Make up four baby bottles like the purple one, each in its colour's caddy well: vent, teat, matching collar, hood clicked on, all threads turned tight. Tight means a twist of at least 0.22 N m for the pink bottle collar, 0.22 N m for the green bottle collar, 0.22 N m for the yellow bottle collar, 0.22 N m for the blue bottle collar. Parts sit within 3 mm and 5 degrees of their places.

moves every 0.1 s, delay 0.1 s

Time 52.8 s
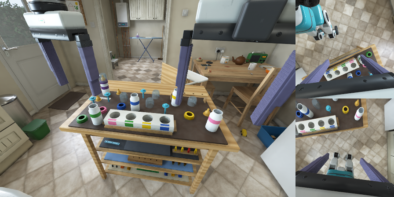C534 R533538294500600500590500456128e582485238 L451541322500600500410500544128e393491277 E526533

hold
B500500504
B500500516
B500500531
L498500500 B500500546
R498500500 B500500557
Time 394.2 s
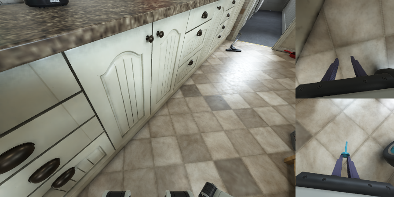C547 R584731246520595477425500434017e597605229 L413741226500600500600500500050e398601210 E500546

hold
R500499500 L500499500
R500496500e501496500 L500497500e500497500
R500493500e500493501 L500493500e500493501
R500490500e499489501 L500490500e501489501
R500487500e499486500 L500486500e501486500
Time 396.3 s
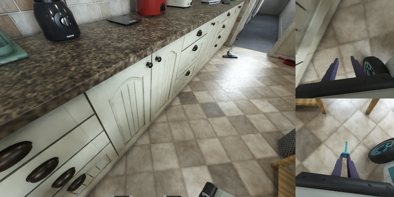C547 R584729246520595477425500434017e599605229 L414739226500600500600500500050e396601209 E500546

R500480500e499479500 L500480500e501480500
R500479500e500479500 L500479500e500479500
R500479500e500479500 L500479501e500479500
R500480500e499479500 L500480500e501480501
R499479500e500479500 L500479499e500479500
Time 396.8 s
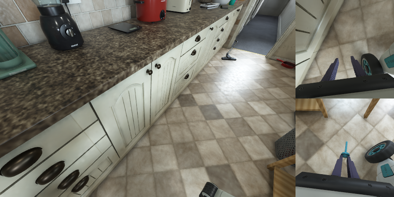C547 R584729246520595477425500434017e599605229 L413739226500600500600500500050e396601209 E500546

R500479500e500479501 L500479500e500479500
R501479500e500479500 L500479500e500479500
R500480500e499480500 L500480500e501480501
R500480500e500479500 L500479500e500479500
R500479500e501479500 L500479500e500479500
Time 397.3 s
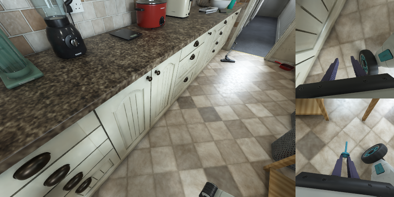C547 R584730246520595477425500434017e599604229 L414739226500600500600500500050e396600209 E500546

R500478500e501479500 L500479500e500479500
R500479500e500479500 L500479500e500479500
R500480500e499480500 L500480500e501480500
R500480500e500480500 L500480500e500479500
R500480500e500480500 L500480500e500480500
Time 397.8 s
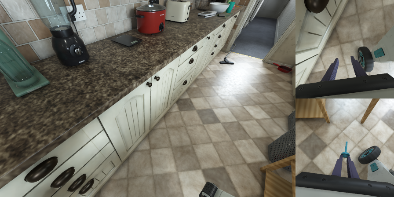C547 R584729246520595477425500434017e599604229 L414739226500600500600500500050e396600209 E500546

R500479500e501479500 L500479500e499479500
R500480500e500480500 L500480500e500480500
R500481500e499480500 L500481500e501481500
R500481500e499480500 L500480500e501480500
R500481500e499480500 L500481500e501480501
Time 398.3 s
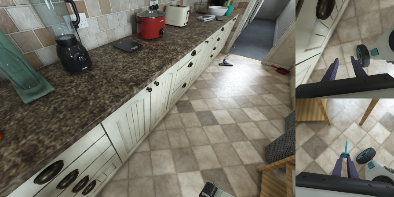C547 R584730246520595477425500434017e599604229 L414739226500600500600500500050e396600209 E500546

R500483500e497481501 L500483500e503482502
R500486500e495483502 L500487500e505485503
R500490500e497488501 L500490500e503489502
R500494500e499494500 L501494501e500494501
L500497500
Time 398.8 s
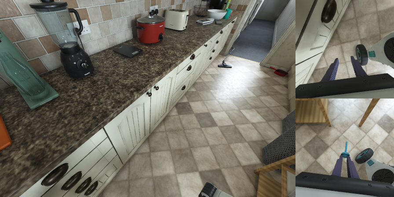C547 R584731246520595477425500434017e597605229 L414741226500600500600500500050e398601210 E500546

hold
hold
hold
hold
B496500500
B489500500
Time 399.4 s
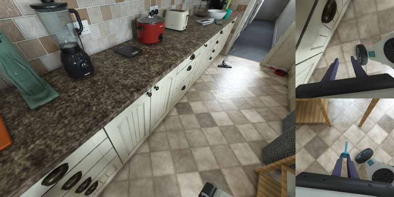C547 R584731245520595477425500434017e598605229 L413741225500600500600500500050e398601210 E500546

B481500500
B474500500
B467500500
B460500500
B454500500
